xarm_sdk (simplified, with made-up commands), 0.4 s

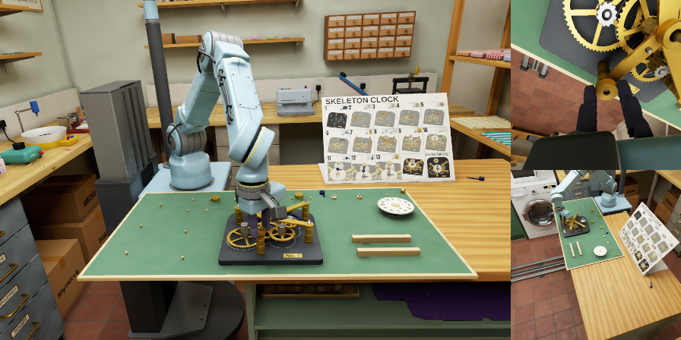R 322 -507 91, 0 1 -100, 70 71 1, 24. Base. Camera 364 -1122 482, -6 92 -38, 100 4 -5
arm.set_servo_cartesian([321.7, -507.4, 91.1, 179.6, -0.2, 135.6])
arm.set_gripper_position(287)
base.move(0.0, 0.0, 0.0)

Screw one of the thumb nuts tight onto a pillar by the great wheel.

arm.set_servo_cartesian([319.2, -507.1, 89.1, 179.9, -0.4, 127.1])
arm.set_gripper_position(188)
base.move(0.0, 0.1, 0.0)
